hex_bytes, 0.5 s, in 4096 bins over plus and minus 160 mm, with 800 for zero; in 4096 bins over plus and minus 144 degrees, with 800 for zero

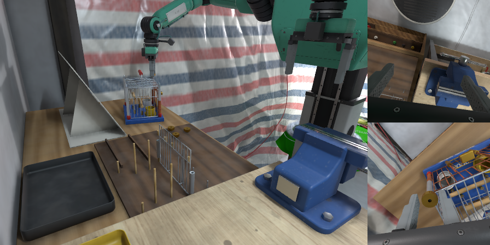R -142 218 1111, 0 100 0, 0 0 -100, 32. L 312 104 569, 0 100 0, 59 0 -81, 110. Base. Camera 387, 1 39 92, 100 -2 0

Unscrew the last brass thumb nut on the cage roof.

7F8804801802801B8DB5E800800800800800800000800800800
